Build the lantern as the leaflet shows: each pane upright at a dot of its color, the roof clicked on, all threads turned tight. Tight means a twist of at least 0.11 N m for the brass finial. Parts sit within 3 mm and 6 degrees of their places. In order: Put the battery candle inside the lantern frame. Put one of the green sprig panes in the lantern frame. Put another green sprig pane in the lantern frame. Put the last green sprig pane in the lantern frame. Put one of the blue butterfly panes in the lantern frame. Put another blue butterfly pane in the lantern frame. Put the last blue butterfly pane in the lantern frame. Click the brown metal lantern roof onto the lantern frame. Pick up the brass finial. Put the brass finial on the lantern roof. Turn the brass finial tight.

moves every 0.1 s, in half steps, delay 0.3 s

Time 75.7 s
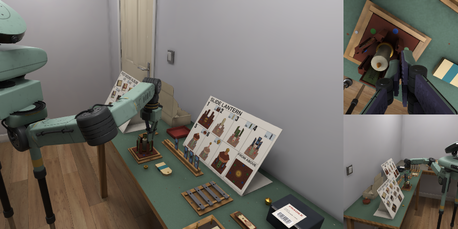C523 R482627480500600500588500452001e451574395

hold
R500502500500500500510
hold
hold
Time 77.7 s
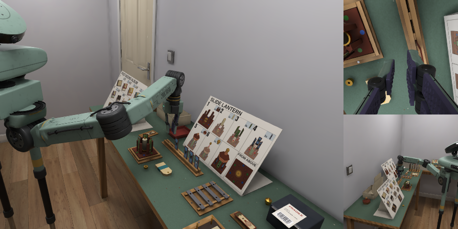C523 R507620488499600500595501532016e459579414

R504542502500496498500
R500528500
hold
R500502500
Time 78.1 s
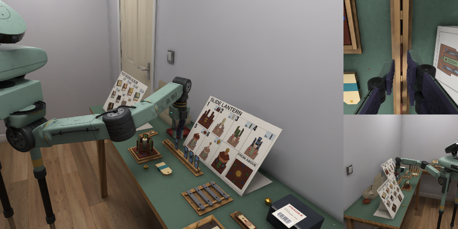C523 R513628490499600500586501552016e461583418

hold
hold
R500500500500500500484
hold
hold
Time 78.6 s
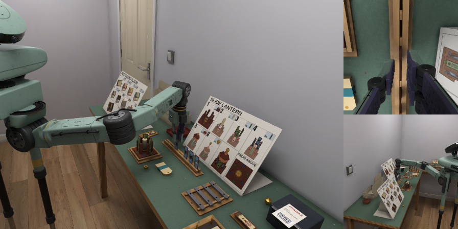C523 R513632490500600500585500552016e461585418

hold
hold
hold
hold
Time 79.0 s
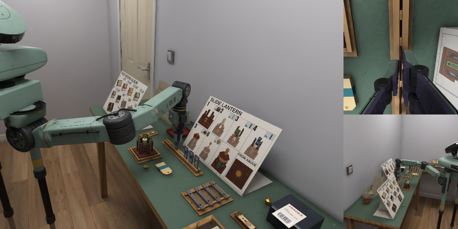C523 R513632490500600500585500552002e461585418

hold
R500490500
R500470500
R500444500
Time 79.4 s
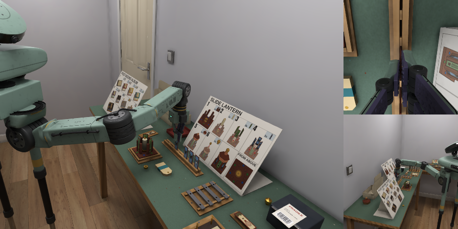C523 R513632490500600500585500552001e461585418

R500420500
R488410499
R470410499496500498500
R442432500494500497500
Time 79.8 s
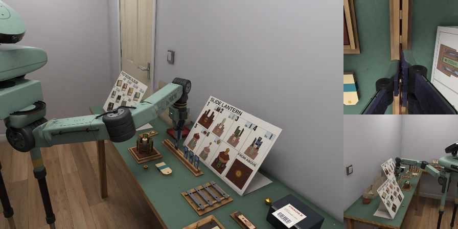C523 R514626490500600500586500552001e461582419

R415466499491500495500
R397490498489500495500
R393500499487500495500
R401506500490500497500
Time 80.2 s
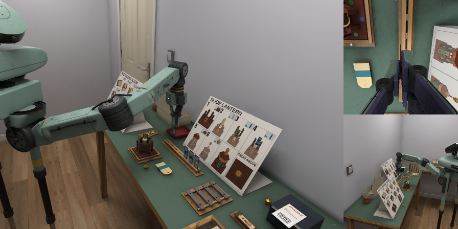C523 R507609490501600498585500552001e458573419

R425516498492500499500
R454524499496500500500
R480530500498500500500
R494528501
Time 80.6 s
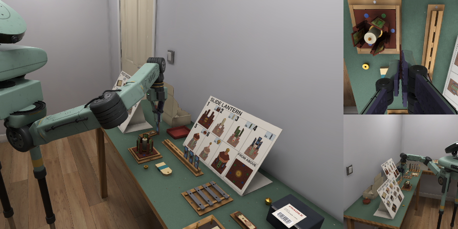C523 R486608489507599491585499552001e454568412

hold
R500504500
hold
hold
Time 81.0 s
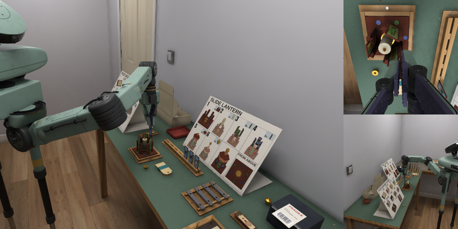C523 R480613489507599488585500552001e454569410

R500504500
R500508500
R500510500
R498508502
R498504504
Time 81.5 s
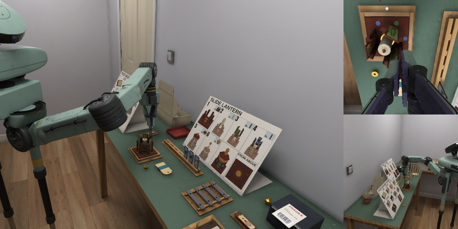C523 R480614489507599488585500552001e454569410

R496502504
R498502502
R500504500502500502500
R502506498506500503500
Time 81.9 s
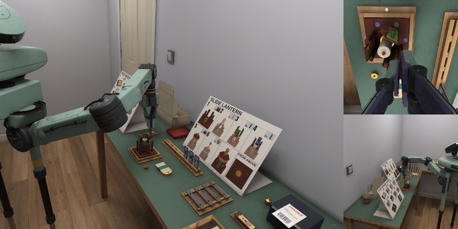C523 R480615490507599488585500552001e455570410

R504508496509500505500
R503508494511500505500
R503506494511500505500
R503506494509500505500
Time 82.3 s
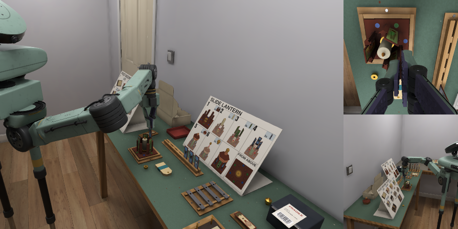C523 R480616489506599490585500552001e455571409

R503508494509500507500
R504510496507500505500
R502512498
R502512498502500500500
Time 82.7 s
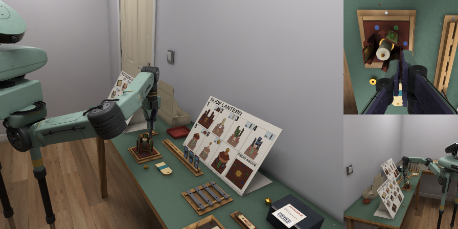C523 R481617488503600496585500552001e455574405

R500512498
R500512500
R500512502
R500512500
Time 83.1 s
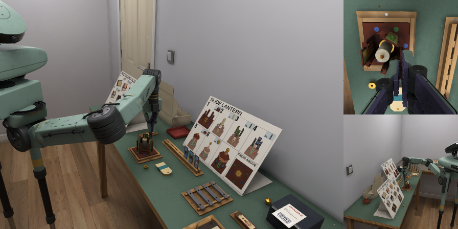C523 R481620487500600500585500552001e455577403

R500512500
R500510500
R500510500
R500512500
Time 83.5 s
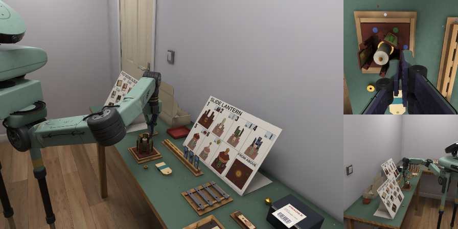C523 R481622487500600500585500552001e455578402

R500512500
R500512500
R500512500
R500512500
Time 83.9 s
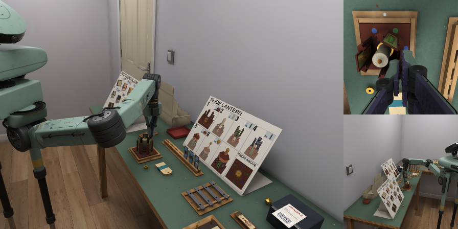C523 R481625487500600500585500552001e455579402

R500512500
R500510500
R500510500
R500508500
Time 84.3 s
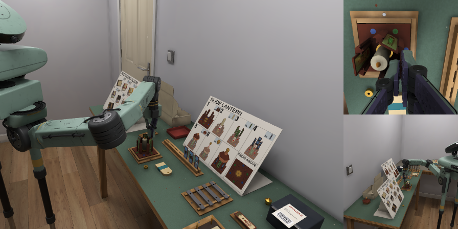C523 R481627487501600500585500552001e456580402

hold
hold
R500500500
hold
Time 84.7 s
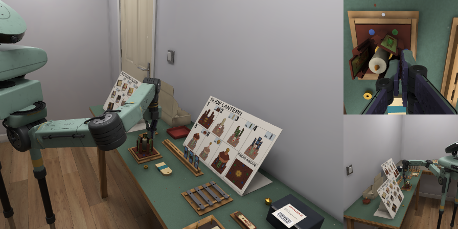C523 R481629487501600500585499552001e456581402

hold
hold
R500500500500500500510
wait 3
R500496500
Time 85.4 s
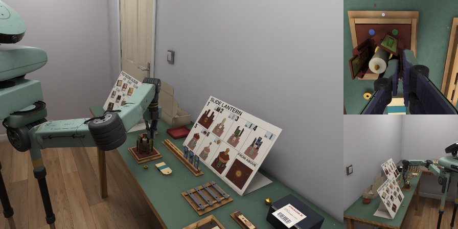C523 R481629487501600500585499552008e456581402

R500480500
R506464497
R525456491
R551462483
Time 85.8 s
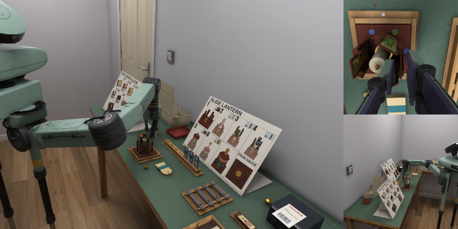C523 R481628487500600500585500552016e456581402

R576478472
R589494467
R597500464
R599502464
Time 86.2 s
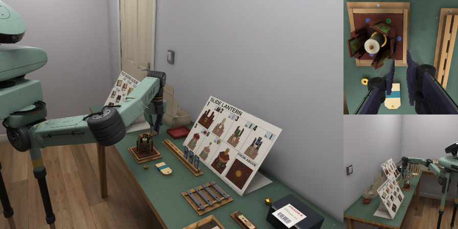C523 R488620485500600500585500552016e455578403

R597500464
R591504467
R578514472
R560528478
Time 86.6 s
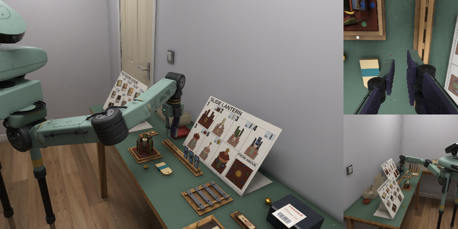C523 R508620478500600500585500552016e457579406

R537542486
R518548494
R506544499
R502532500500500500500
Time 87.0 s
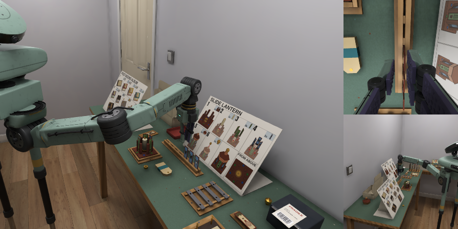C523 R523623472500600500585500552016e459581411

R500518500
hold
hold
R500500498500500500484
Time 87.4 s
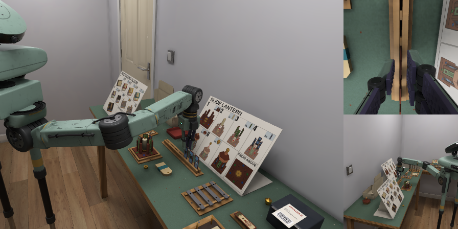C523 R524632472500600500585500552016e460586411

hold
hold
hold
hold
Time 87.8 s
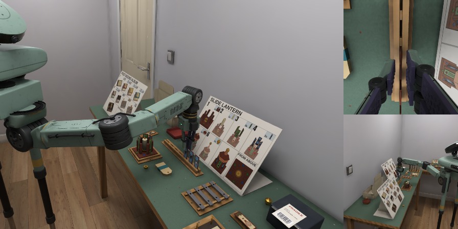C523 R524632472500600500585500552011e460586410

hold
hold
hold
hold
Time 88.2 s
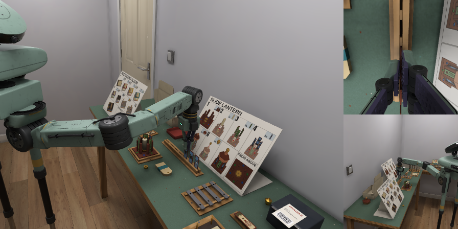C523 R524632472500600500585500552002e460586410

R500486500
R500468502
R500440502
R500422502
R496412500500506500500
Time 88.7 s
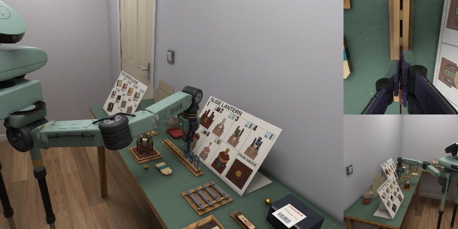C523 R524631472500600500585500552001e460586410

R488420501498514502500
R476438502498532502500
R460464504498550502500
R452486503498560504500
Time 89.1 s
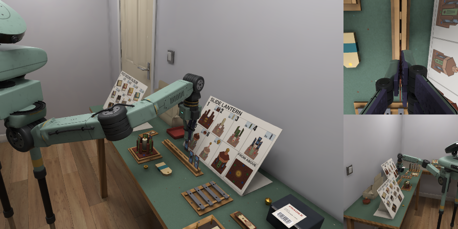C523 R524617472500600501586500551001e459578414

R450496503499564506500
R452500505499564506500
R452500505498564504500
R450500505498566504500
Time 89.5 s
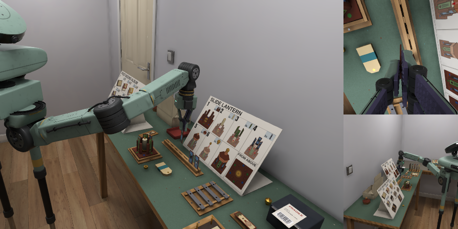C523 R517607473498600500598502521001e456573412

R448500505497566506500
R450500503497564506500
R450500505496564504500
R450500503494564505500
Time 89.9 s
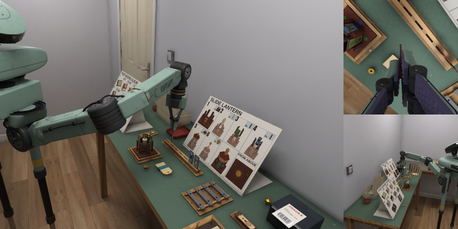C523 R507607474495600500597504475001e454570407

R450500505494564505500
R450500505494566505500
R450500505495564507500e492496485
R452500503495564507500e496504484
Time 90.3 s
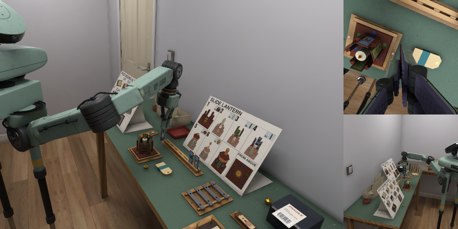C523 R496607474492600500575506435001e450566402

R452500503492564505500e495502486
R456506502492558505500e499510486
R462516504494548505500e501512488
R476528502496530502500
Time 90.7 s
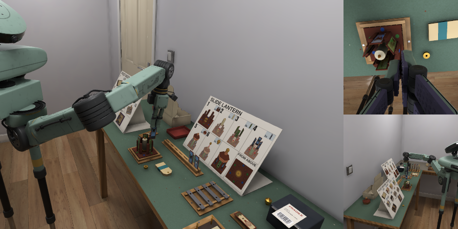C523 R486608475489599500537504407001e448564399

R490532501498512500500
R498522500
R500510500
hold
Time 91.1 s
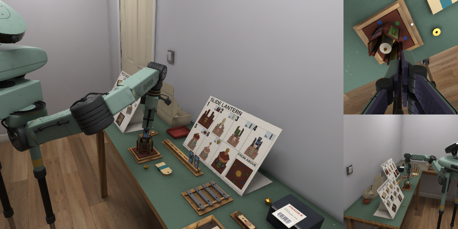C523 R478611476487599500504500400001e447566396

R500500500
hold
R500504500500502502500
R500508500498502502500
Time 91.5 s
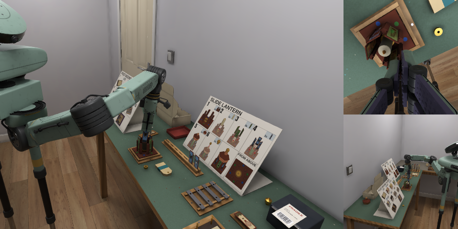C523 R478614476487599500503500400001e447567395

R502508500
R504504500
R504502500
R504502500
R500504500500500498500
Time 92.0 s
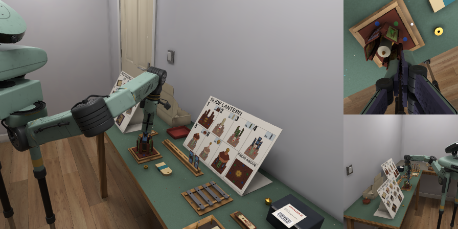C523 R478615476486599499502499400001e448567396

R498506500501500494500
R496508500501500490500
R494508501501500490500e497508488
R494508501501500488500e499512488
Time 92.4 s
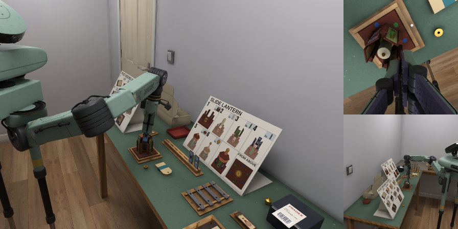C523 R478615476486599499502499400001e448567396

R494508499501500488500e501514488
R492506499501500488500e499510488
R494510499499500492500e501512492
R496512500499500494500e500506496
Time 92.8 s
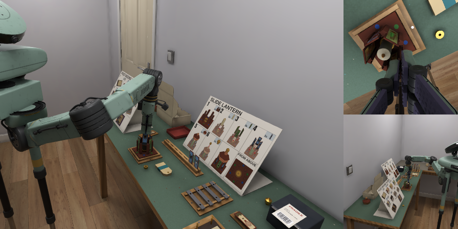C523 R477617476493600500502500400001e447568393

R498512500
R498510500
R500510500
R500512500
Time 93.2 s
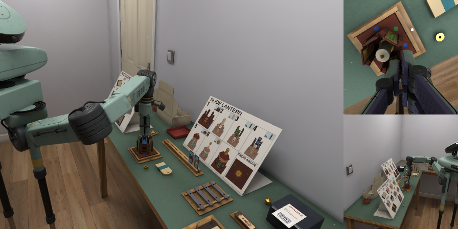C523 R476619476499600500502500400001e447570391

R500512500
R500512500
R500512500
R500512500
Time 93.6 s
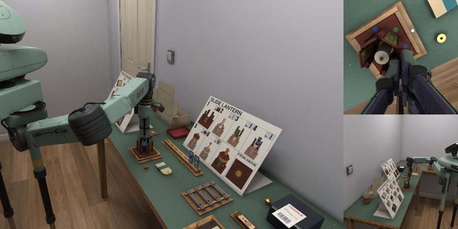C523 R475621476500600500502500400001e447571391

R500512500
R500510500
R500510500
R500512500
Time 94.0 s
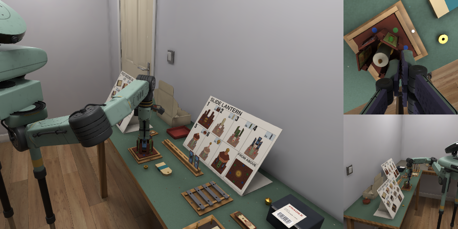C523 R475624476500600500502500400001e448572391

R500512500
R500512500
R500512500
R500512500
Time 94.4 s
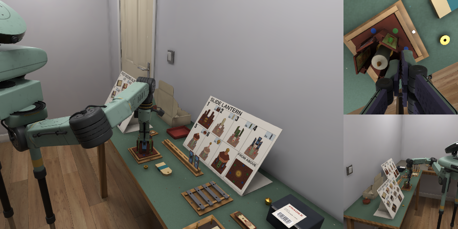C523 R475626476500600500502500400001e448573390

R500508500
hold
R500502500
hold
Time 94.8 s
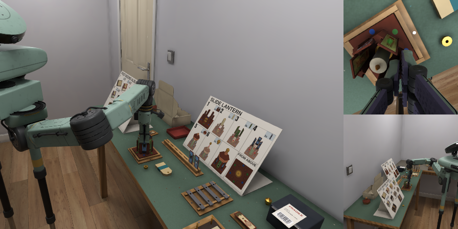C523 R475629476500600500502500400001e448574390

hold
R500502500500500500510
hold
hold
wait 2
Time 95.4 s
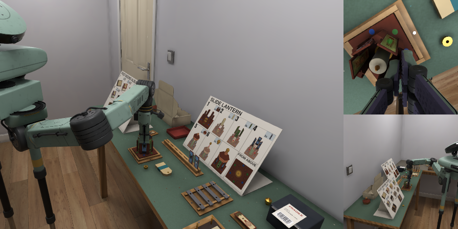C523 R475629476500600500502500400002e448574390

hold
R500490500
R500472500
R510458497500490500500
R525456493500470500500
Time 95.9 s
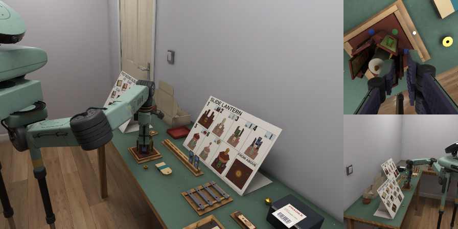C523 R475629476500600500502500400016e448574390

R543466490500454500500
R553484489500442500500
R559498486500436500500
R559502486500434500500
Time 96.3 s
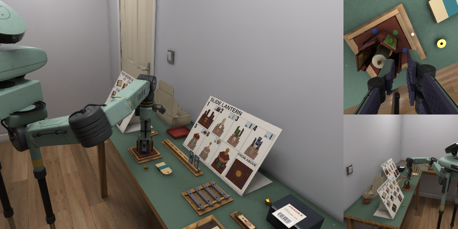C523 R478622475500600500512500401016e448572391

R559500486500434500500
R559500486500434498500
R559500484500436498500
R559500486500434498500e506494516
